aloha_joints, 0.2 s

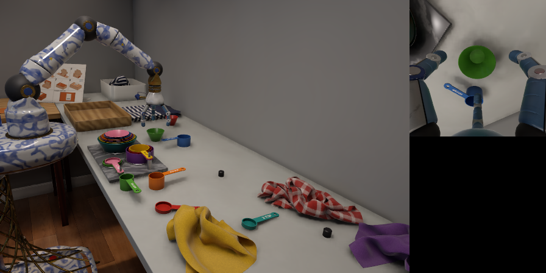R joints -16 43 -18 86 16 54 -22, 587 32 96, -1 0 -100, 97 25 -1, 117, tips 0 -66 146, 58 33 147, -58 34 147. Torso joints 578. Base. Camera 65 -1258 503, 50 80 -33, 85 -52 4
[-0.273, 0.752, -0.322, 1.495, 0.275, 0.947, -0.384, 0.83, 0.000, -0.066, 0.146, 0.058, 0.033, 0.147, -0.058, 0.034, 0.147, 0.578, 0.000, 0.000, 0.000]

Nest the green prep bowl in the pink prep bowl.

[-0.261, 0.789, -0.309, 1.506, 0.286, 0.897, -0.394, 0.77, 0.000, -0.062, 0.146, 0.054, 0.032, 0.147, -0.055, 0.032, 0.147, 0.578, 0.000, 0.000, 0.000]
